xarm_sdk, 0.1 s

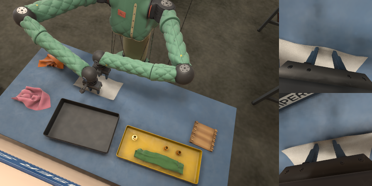R 714 -7 17, -1 0 -100, 1 -100 0, 46. L 587 -5 17, 0 0 -100, -1 100 0, 46. Base. Camera 1150 373 1089, -45 -8 -89, -35 93 9
right.set_servo_cartesian([714.0, -6.9, 16.5, -180.0, 0.4, 0.6])
right.set_gripper_position(354)
left.set_servo_cartesian([587.3, -5.2, 17.1, 179.8, 0.2, -179.3])
left.set_gripper_position(352)
base.move(0.0, 0.0, 0.0)

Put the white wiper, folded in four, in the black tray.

right.set_servo_cartesian([714.0, -7.2, 15.1, -180.0, 0.4, 0.6])
left.set_servo_cartesian([587.3, -5.4, 15.8, 179.8, 0.2, -179.3])
base.move(0.0, -0.3, 0.0)
